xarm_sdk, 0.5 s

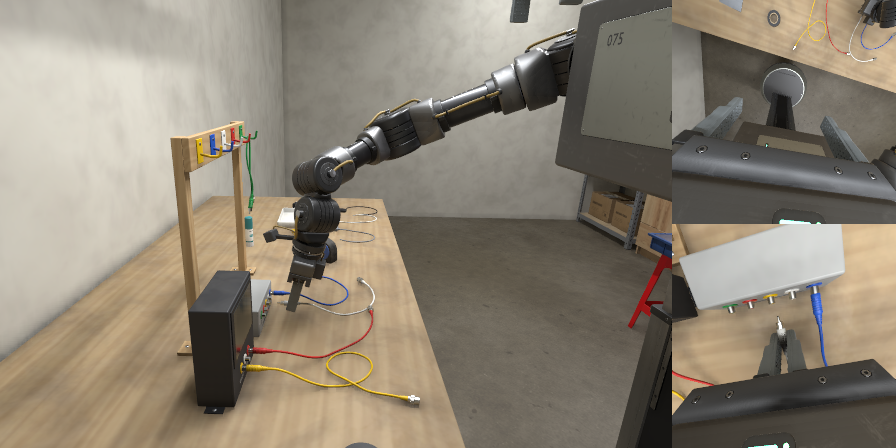R 624 -235 37, 26 -1 -97, -5 -100 -1, 9. L 310 65 578, 0 0 -100, 0 -100 0, 110. Base. Camera 559 595 479, -3 -95 -30, -100 3 1
right.set_servo_cartesian([624.2, -234.7, 37.3, -179.6, -14.8, -2.8])
right.set_gripper_position(72)
left.set_servo_cartesian([309.6, 65.3, 578.3, -180.0, 0.0, 0.0])
left.set_gripper_position(850)
base.move(0.0, 0.0, 0.0)

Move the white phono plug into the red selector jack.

right.set_servo_cartesian([633.9, -206.5, 37.0, -179.7, -14.3, -2.8])
right.set_gripper_position(3)
left.set_servo_cartesian([309.7, 66.1, 578.3, -180.0, -0.1, 0.0])
